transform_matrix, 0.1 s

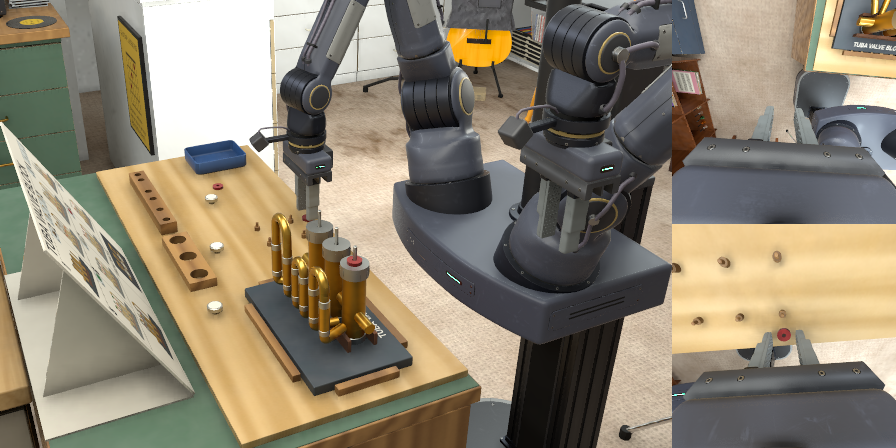R 325 -204 895, 0 0 -100, 0 -100 0, 33. L 267 377 1124, 0 0 -100, 0 -100 0, 29. Base. Camera 856 996 1583, -39 -79 -48, -90 44 1
right matrix: 1.000 0.003 0.000 0.325 0.003 -1.000 -0.003 -0.204 0.000 0.003 -1.000 0.895; gripper: 0.033
left matrix: 1.000 -0.001 -0.005 0.267 -0.001 -1.000 0.000 0.377 -0.005 0.000 -1.000 1.124; gripper: 0.029
base: 0.000 0.000 0.000

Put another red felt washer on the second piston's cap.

right matrix: 1.000 0.003 0.001 0.325 0.003 -1.000 -0.002 -0.204 0.001 0.002 -1.000 0.887
left matrix: 1.000 -0.001 -0.004 0.267 -0.001 -1.000 0.000 0.377 -0.004 0.000 -1.000 1.124
